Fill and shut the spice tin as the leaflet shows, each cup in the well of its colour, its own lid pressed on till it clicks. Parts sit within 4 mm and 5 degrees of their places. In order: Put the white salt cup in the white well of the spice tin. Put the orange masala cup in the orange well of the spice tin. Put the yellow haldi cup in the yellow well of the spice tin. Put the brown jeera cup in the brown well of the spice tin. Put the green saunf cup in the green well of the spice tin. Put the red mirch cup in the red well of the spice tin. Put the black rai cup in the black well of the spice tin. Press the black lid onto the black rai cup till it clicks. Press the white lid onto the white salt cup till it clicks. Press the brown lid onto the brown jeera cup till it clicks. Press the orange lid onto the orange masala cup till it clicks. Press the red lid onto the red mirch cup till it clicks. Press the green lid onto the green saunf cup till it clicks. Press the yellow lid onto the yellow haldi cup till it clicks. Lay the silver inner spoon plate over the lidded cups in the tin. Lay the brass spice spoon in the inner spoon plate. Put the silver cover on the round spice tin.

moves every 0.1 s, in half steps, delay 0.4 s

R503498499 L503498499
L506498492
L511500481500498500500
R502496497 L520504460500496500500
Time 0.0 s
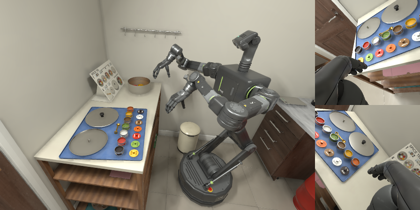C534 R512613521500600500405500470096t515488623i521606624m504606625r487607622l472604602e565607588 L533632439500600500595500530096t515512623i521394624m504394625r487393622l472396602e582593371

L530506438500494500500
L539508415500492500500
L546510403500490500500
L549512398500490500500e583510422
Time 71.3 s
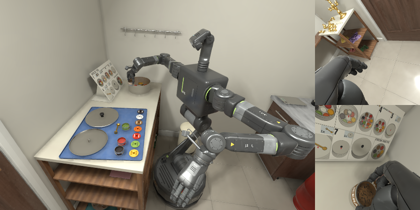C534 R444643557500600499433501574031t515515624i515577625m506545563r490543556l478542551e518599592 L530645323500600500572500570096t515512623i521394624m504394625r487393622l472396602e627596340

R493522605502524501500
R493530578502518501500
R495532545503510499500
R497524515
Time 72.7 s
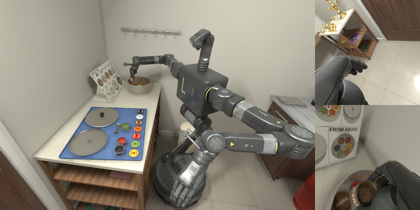C534 R441651598500600500459500591031t514515624i515577625m506545563r490543556l478542551e528600595 L530645323500600500572500570096t515512623i521394624m504394625r487393622l472396602e627596340

hold
R497510498
R496524499
R496550499e496506499 Le500498500
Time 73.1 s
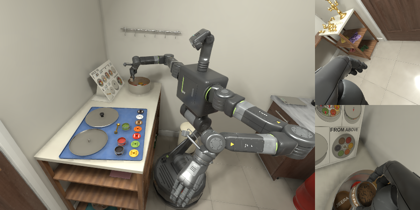C534 R441651598500600500459500591031t514515624i515577625m506545563r490543556l478542551e528600595 L530645323500600500572500570096t515512623i521394624m504394625r487393622l472396602e627596340

R496568499
R497582498
R498584499
R501572498
R499556497
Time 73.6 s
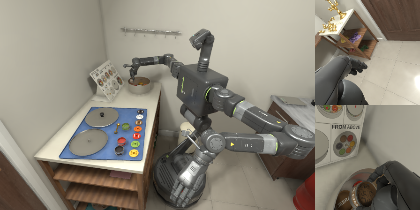C534 R441656598500600500459500591031t514515624i515577625m506545563r490543556l478542551e527600595 L530645323500600500572500570096t515512623i521394624m504394625r487393622l472396602e627596340

R499538497
R498526499
R498512499
hold
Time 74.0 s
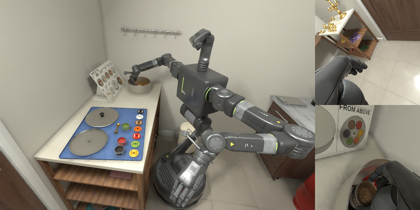C534 R441672598500600500459500591031t514515624i515577625m506545563r490543556l478542551e524600594 L530645323500600500572500570096t515512623i521394624m504394625r487393622l472396602e627596340

hold
Rt501511499i501489499
Rt500499500i500499500
Ri500501500
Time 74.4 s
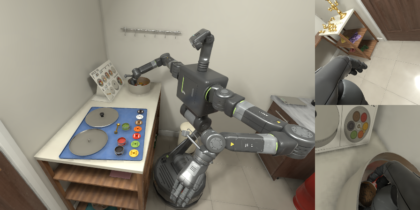C534 R441678598500600500459500591031t514515624i515577625m506545563r490543556l478542551e522600593 L530645323500600500572500570096t515512623i521394624m504394625r487393622l472396602e627596340

Rt500498500i500501500
Rt500498500i500501500
Rt500498500i500502500
Rt500497500i500505500m500499504r500498503l501498502
Rt501498500i500504500m500499506r500497504l500499503
